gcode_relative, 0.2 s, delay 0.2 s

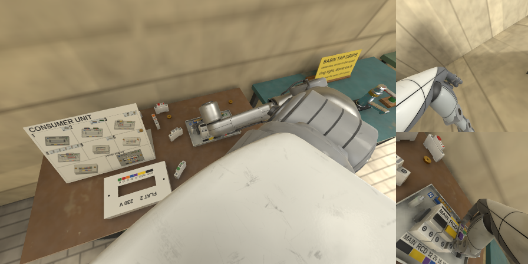R 407 -448 80, -22 -32 -92, 89 -45 -5, 24, tips 14 23 134, 16 77 135, 7 49 68, -12 47 61. L 378 538 671, 84 -53 7, -54 -84 7, 104, tips 9 10 133, 25 -112 135, 6 -113 135, -11 -113 131. Base. Head -43 58. Camera 101 -47 760, 38 -36 -85, -69 -73 0

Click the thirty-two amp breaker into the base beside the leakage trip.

T1 G91 G1 X-1.6 Y1.3 Z-0.6 A0.0 B-0.7 C0.0 S8.7
T1 M100 (thumb) -1.0 0.1 0.0
